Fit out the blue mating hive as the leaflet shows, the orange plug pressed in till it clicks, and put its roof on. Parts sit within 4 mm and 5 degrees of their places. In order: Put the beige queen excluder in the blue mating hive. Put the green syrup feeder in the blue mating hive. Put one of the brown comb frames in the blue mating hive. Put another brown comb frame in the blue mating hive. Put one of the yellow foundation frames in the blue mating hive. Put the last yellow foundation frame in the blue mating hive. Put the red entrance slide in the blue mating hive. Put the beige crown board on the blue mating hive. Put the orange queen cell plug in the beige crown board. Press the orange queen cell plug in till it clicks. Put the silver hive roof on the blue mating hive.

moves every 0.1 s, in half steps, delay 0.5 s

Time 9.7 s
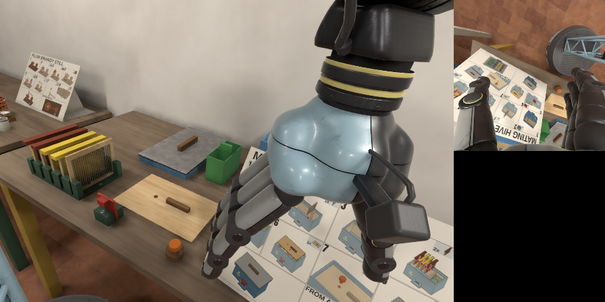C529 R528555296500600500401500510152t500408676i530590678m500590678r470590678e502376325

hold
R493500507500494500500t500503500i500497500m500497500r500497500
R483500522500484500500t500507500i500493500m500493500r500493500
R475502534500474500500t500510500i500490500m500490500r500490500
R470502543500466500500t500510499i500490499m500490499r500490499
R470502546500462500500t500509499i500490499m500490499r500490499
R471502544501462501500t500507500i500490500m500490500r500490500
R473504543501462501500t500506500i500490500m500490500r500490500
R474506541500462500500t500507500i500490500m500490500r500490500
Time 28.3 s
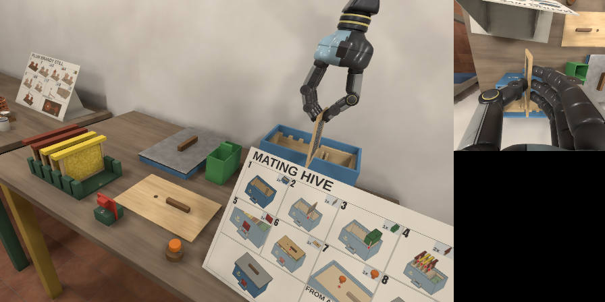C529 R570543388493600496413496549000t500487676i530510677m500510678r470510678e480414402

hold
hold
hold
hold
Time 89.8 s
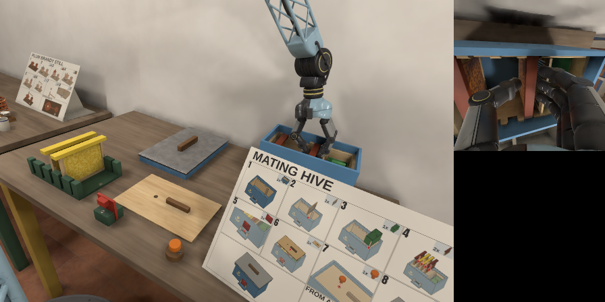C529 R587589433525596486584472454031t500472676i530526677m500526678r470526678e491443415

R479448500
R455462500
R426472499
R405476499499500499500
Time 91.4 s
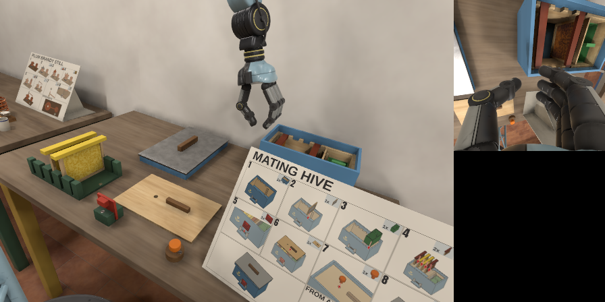C529 R531567431527595486584470455031t500472676i530526678m500526678r470526678e459399434

R391502497
R391502497499498499500
R391504497
R391504497
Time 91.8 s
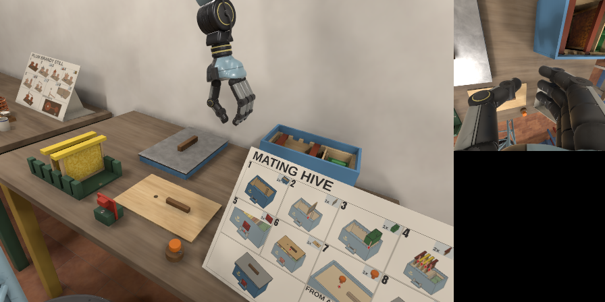C529 R508567430528595486584469455031t500472676i530526678m500526678r470526678e445394441

R391506497
R392506495499500499500
R391506497
R391508497
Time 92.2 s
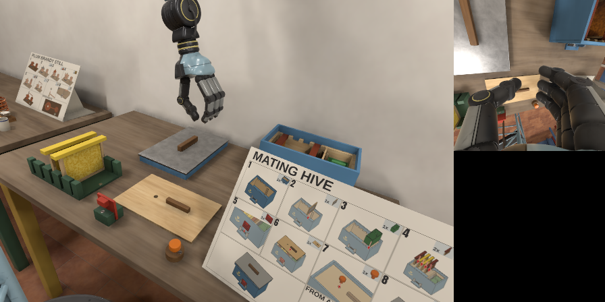C529 R481568429529595486584468456031t500472676i530526678m500526678r470526678e428392446

R392510495
R393510494
R392510495499500499500
R391512497
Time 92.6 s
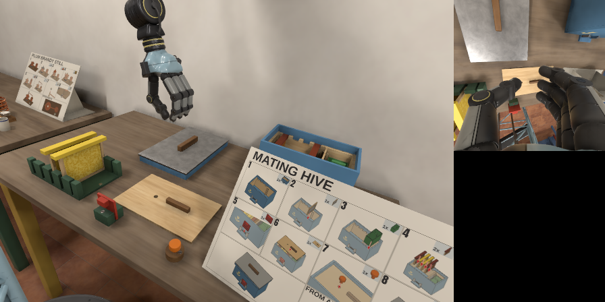C529 R461569428529594485584467456031t500472676i530526678m500526678r470526678e409393451

R392516495
R393518494
R395522492499498499500
R393526494
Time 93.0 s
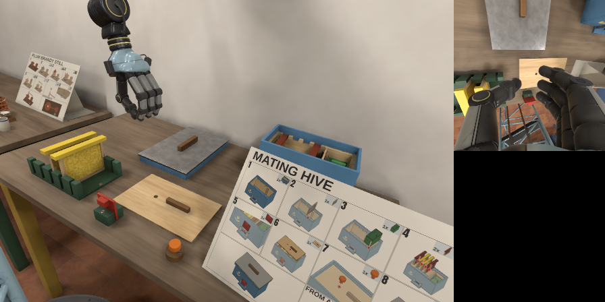C529 R435571427530594485583467456031t500472676i530526678m500526678r470526678e388395452

R395532492
R403536492
R423538490
R443534492
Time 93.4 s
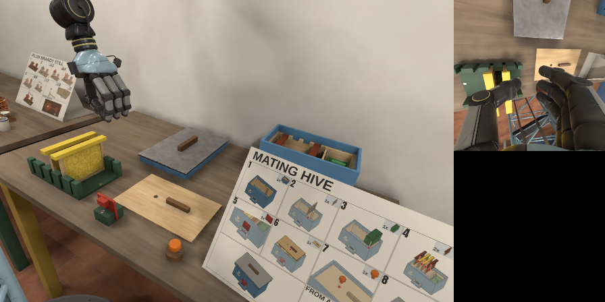C529 R412575425531594484583466457031t500472676i530526678m500526678r470526678e363399449

R470520495
hold
R500500500
hold
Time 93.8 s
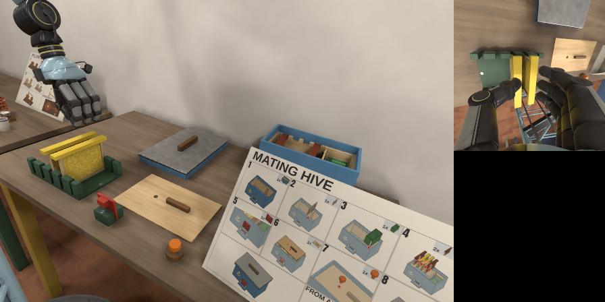C529 R393583423531594484583465457031t500472676i530526678m500526678r470526678e341407443

R500500500
hold
hold
hold
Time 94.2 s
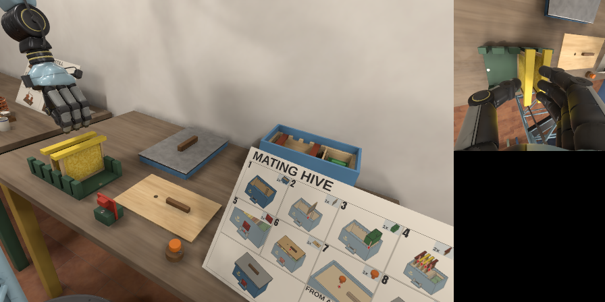C529 R390585423531594484583466457031t500472676i530526678m500526678r470526678e337409442

hold
hold
R507518498
R514536496
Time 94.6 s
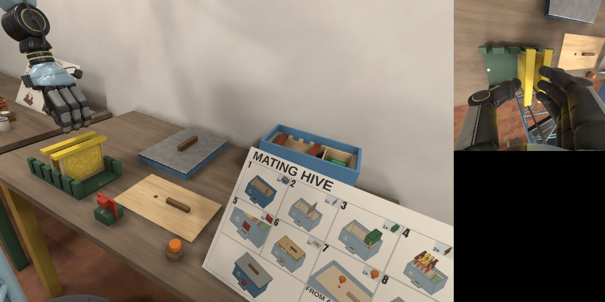C529 R390585423531594484583466457031t500472676i530526678m500526678r470526678e338409442

R514538496
R511530496
R507524495e509526508
R508524494e509526508
R505514497e506516505
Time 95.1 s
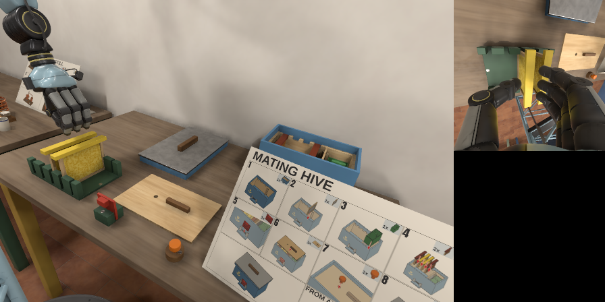C529 R392590422531594484583465457031t500472676i530526678m500526678r470526678e340413444

R503504500e503504503
Re500500500
hold
hold
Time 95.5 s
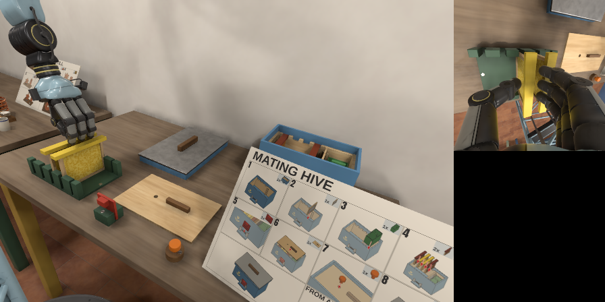C529 R394595422531594484583465457031t500472676i530526678m500526678r470526678e342419447

Rt500501500i500498499m500499500r500497499
Rt500504500i500494499m500496500r500494499
Ri500495500r500495500
Rt500504500i500496500m500496500r500496500
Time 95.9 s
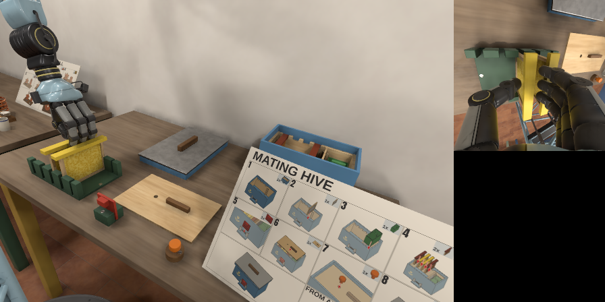C529 R394595422531594484583466457031t500472676i530526678m500526678r470526678e342420447

Rt500504500i500496500m500496500r500496500
Rt500499500i500495500m500496500r500495500
Rt500499500i500501500m500496500r500501500
Ri500501500m500495500r500501500
Rt500501500i500499500m500501500r500499500
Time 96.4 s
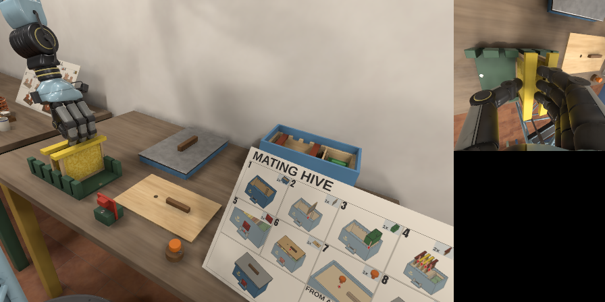C529 R394595422531594484583466457024t500475676i530521678m500523678r470521678e343420447

Rt500511496i500493498m500496498r500493498
Rt500522492i500488496m500490496r500487496
Rt500528487i500485494m500485494r500484494
Rm500486495
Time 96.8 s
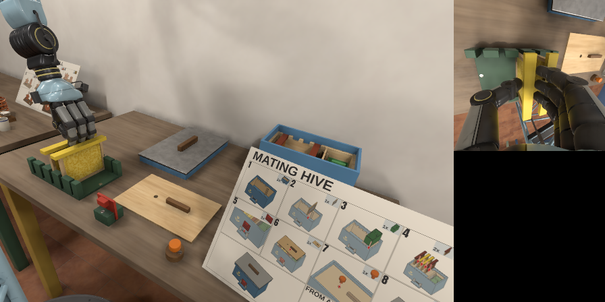C529 R394595422531594484583466457022t500474676i530521678m500519678r470520678e343419447

Ri500485495
Rm500486495
hold
hold
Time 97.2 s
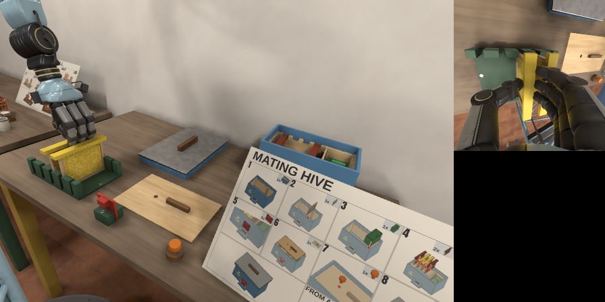C529 R394595422530594485584466457018t500477675i530518678m500518677r470518678e343420447

R500472500
R500442500
R500424500
R501420499
R500410500
R501404501
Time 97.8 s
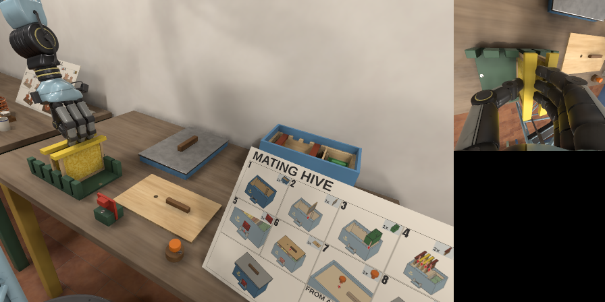C529 R394593422530594484584466457017t500477675i530518678m500518677r470518678e343417447

R504414501
R513432501
R538450502
R565460505
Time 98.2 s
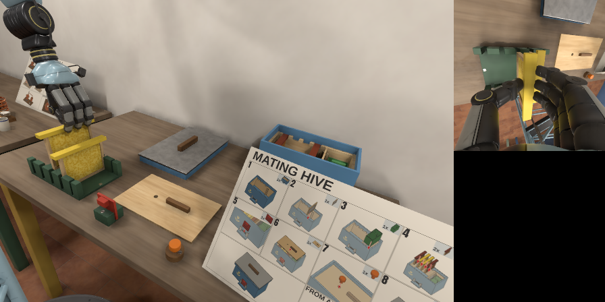C529 R394578422530594485584466457017t500478675i530517678m500518677r470517678e342399441

R593466507
R605472508
R610476509
R611478507
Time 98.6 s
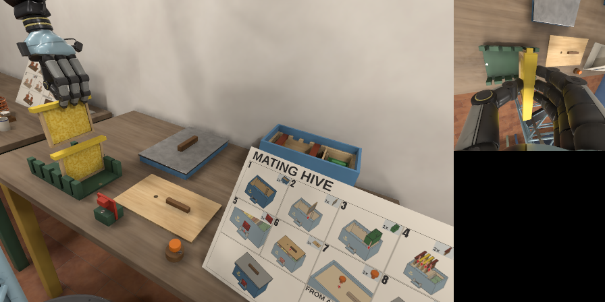C529 R397560422530594485584466457017t500478675i530517678m500518677r470517678e343384435

R611480508
R611482508
R612484509
R611486508
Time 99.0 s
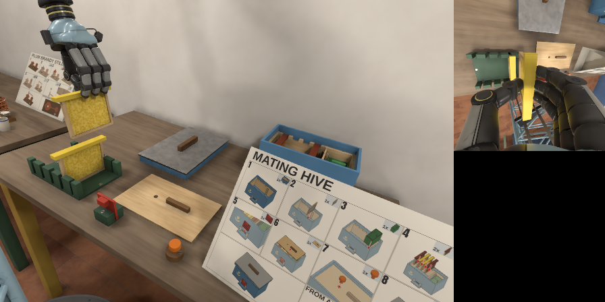C529 R418554424530594485584466457017t500478675i530517678m500518677r470517678e362379440

R611488508
R611488508500502500500
R612488509
R612488509
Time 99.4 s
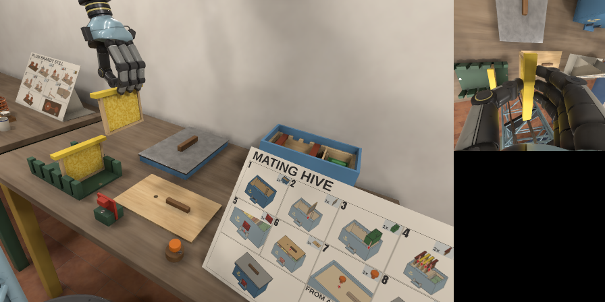C529 R442550426530594484584466457017t500478675i530517678m500518677r470517678e384376442

R612490509500500497500
R612490509
R611492508
R612492506
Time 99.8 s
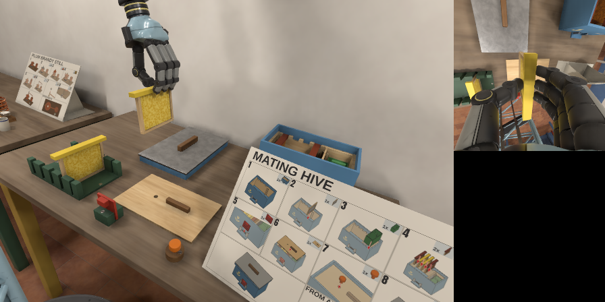C529 R467547428530594484583466456017t500478675i530517678m500518677r470517678e403375442

R612494506
R612494509
R611494510503502500500
R612494509
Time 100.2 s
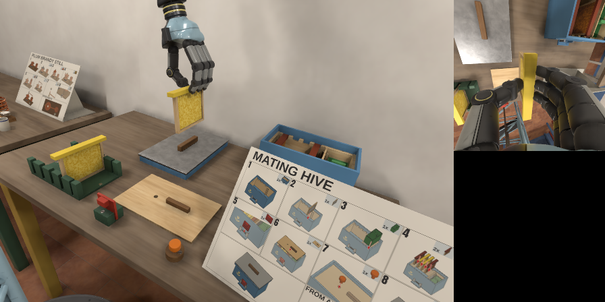C529 R488546430531594483583465456017t500478675i530517678m500517677r470517678e420376440

R614496507
R612498509
R611500510
R612502509
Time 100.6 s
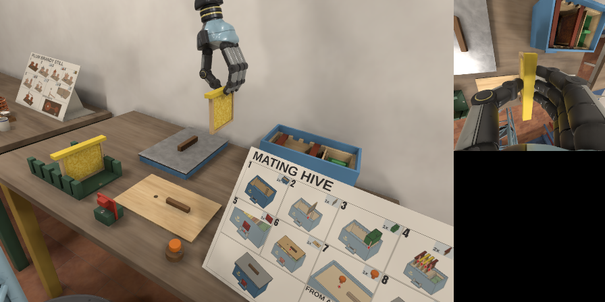C529 R512544431531594483583465456017t500478675i530517678m500517677r470517678e436379437

R614504507t500525489
R611508508
R611512508
R608516508
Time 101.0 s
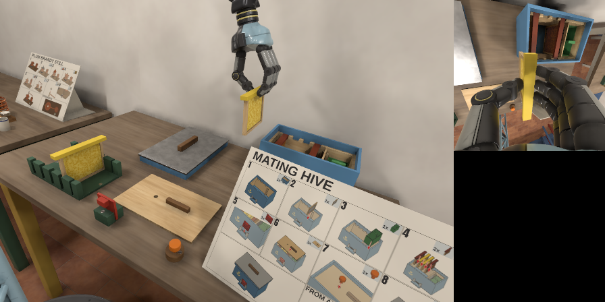C529 R539544434530594484583466455017t500478675i530517678m500517677r470517678e451386433

R591518506
R568520504
R534512504
R510504501
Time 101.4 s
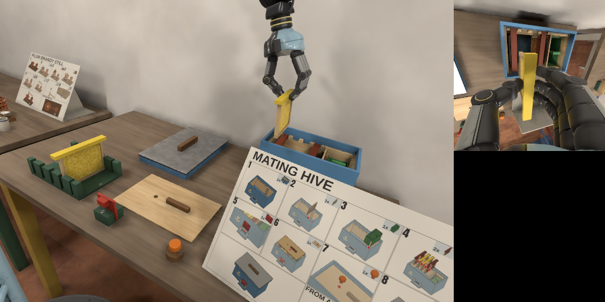C529 R560545435530594484583466455017t500478675i530517678m500517677r470517678e466396429

R499496501500500497500
hold
hold
hold
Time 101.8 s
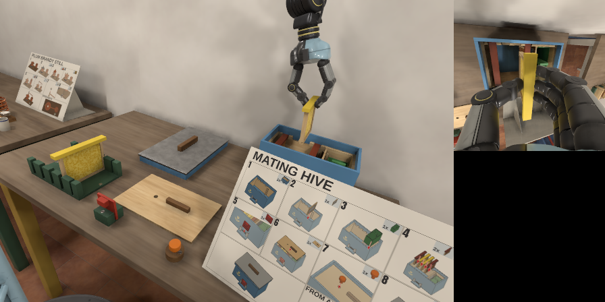C529 R579550437530594484583466455017t500478675i530517678m500517677r470517678e475407425

hold
hold
hold
hold
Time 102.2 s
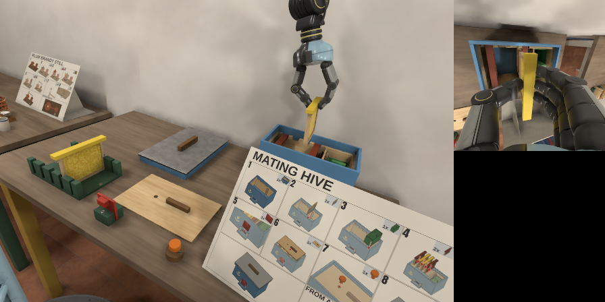C529 R579549437531594484582465455017t500478675i530517678m500517677r470517678e474407426

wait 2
R501526501501500501500
R504556501502500504500
R504584498
R504592498
R499594501
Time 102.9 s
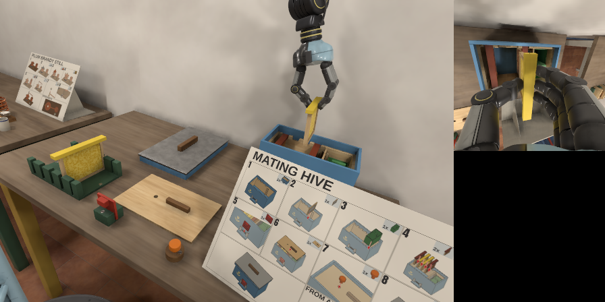C529 R579549437531594484582465455017t500478675i530517678m500517677r470517678e474407426

R499586501
R500570500
R500554500
R500542500
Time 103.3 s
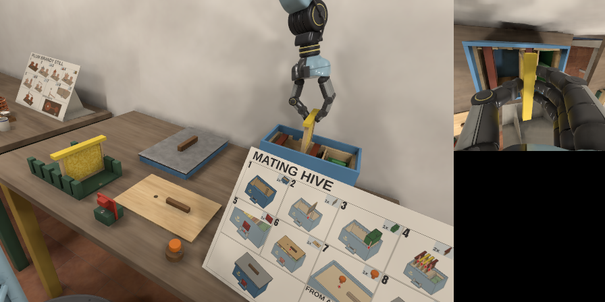C529 R580565437529594484583467455017t500478675i530517678m500517677r470517678e479420426

R499538499
R499530499
R500518500
R499508501
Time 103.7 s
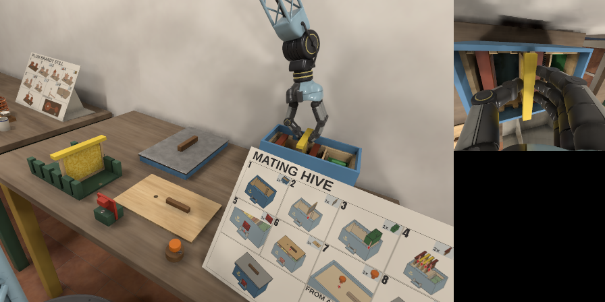C529 R579582437529594484583467455017t500478675i530517678m500517677r470517678e481433426

R495504503
R495504503
R496506502i500485494
R497512500501500501500
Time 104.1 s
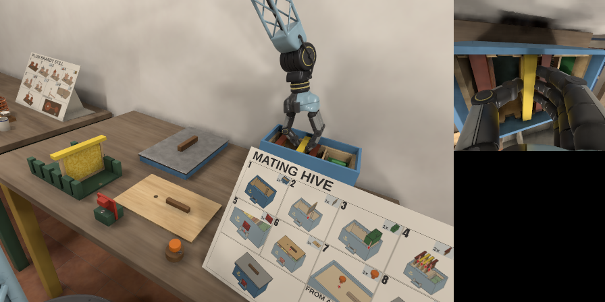C529 R580587437529594484583467455017t500478675i530517678m500517677r470517678e481439425

R497516500502500504500
R499512501
hold
hold
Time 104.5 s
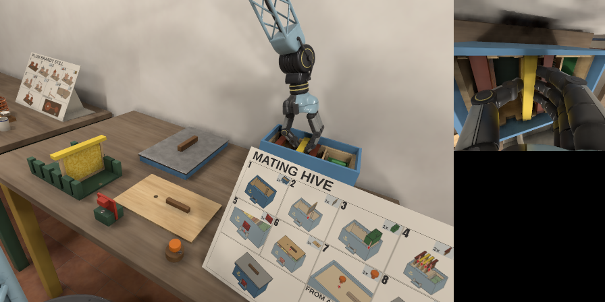C529 R579588437530594484583467455017t500478675i530517678m500518677r470517678e481440426

R497504503t500513495i500492497m500493497r500492497
R496502504t500499500i500499500m500499500r500499500
Ri500501500m500501500r500501500
R495500503t500499500
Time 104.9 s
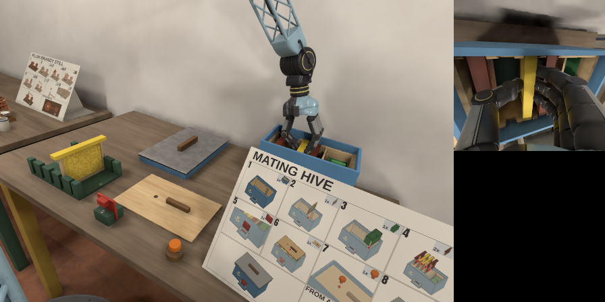C529 R579590437528595485583468455017t500478675i530517678m500518677r470517678e482442424

Rt500499500i500501500m500501500r500501500
R497500503
Rt500496500i500503499m500503499r500503499
Rt500497500
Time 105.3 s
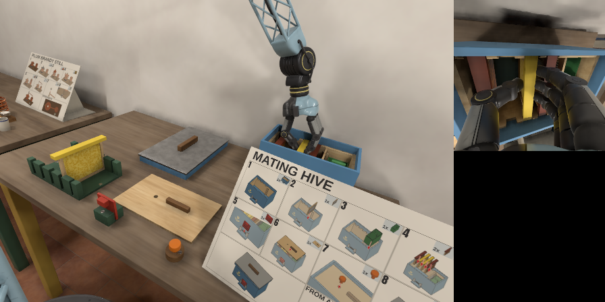C529 R579590437528595485583468455020t500476675i530519678m500520678r470519678e482441425

Rt500499500
Ri500501500m500501500r500501500
Ri500501500r500501500
R501496501
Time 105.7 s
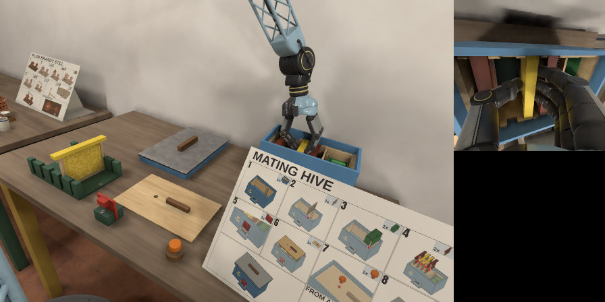C529 R578590438528595485583468455023t500475675i530521678m500522678r470521678e482441425

R500474500
R500450500
R497434500i500501500m500501500r500501500
R496432499t500499500i500502500r500502500
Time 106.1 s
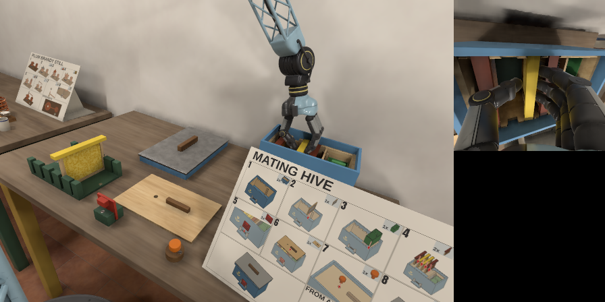C529 R578590438528595485583468455027t500474675i530523677m500524677r470523677e482441425

R481440497t500498501m500502501
R463452494500500503500r500501501
R433464491
R407474490502500504500
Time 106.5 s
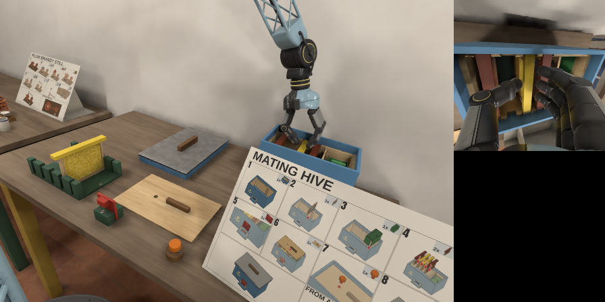C529 R578579438528595485583468455027t500474675i530524677m500524677r470524677e481433425

R392486489502500504500i500500501
R392494487500500506500
R392500487500500506500
R392504487502500507500
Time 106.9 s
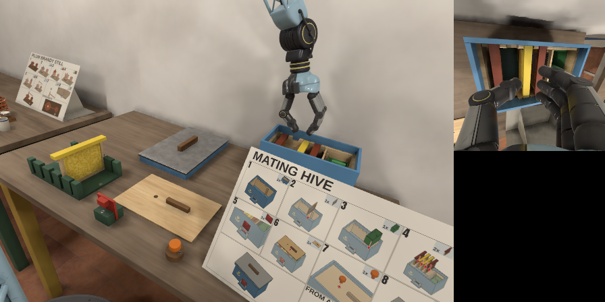C529 R571570437528595486584469455030t500472676i530526678m500526678r470526678e477418427

R392504487502500507500
R392506487502500507500
R392508487502500507500
R392510487502500507500
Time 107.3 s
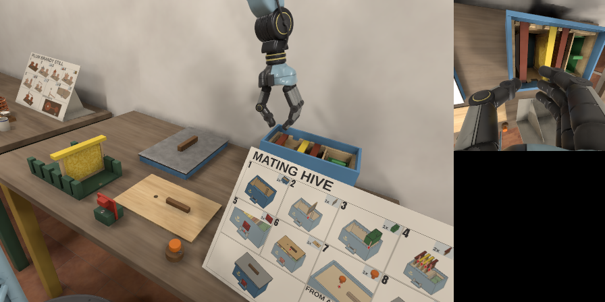C529 R547568434525596488585472455030t500472676i530526678m500526678r470526678e468405430

R392512487502500507500
R392512487502500507500
R394512487502500507500
R392512487502500507500
